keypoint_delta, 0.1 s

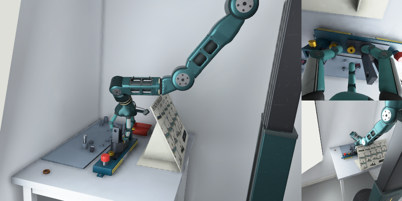R -91 467 1166, -7 100 2, -58 -2 -81, 56, tips 0 -36 152, 32 19 153, -30 18 152. Base. Camera 563, 2 25 97, 100 -8 0

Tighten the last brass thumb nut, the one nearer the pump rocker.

R505466495509502527485498468t500482500i515509500m484509500 B500500500
